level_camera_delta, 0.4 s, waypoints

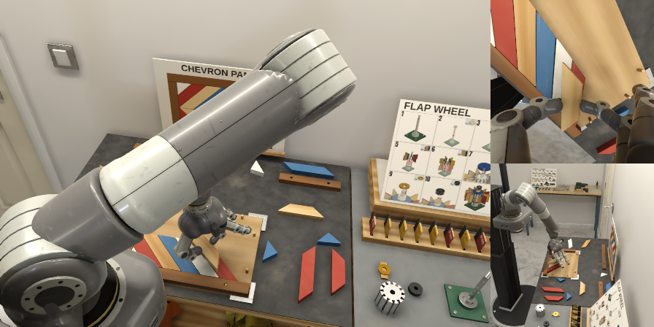R -76 869 606, 6 100 4, 76 -7 64, 27, tips 0 -28 158, 30 111 168, 0 22 161, -30 112 168. Base. Camera 1794, 2 69 73, 100 -3 0

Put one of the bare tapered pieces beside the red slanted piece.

R559515501501510499485t500502499i500501499m500496499r500505496 B500500500
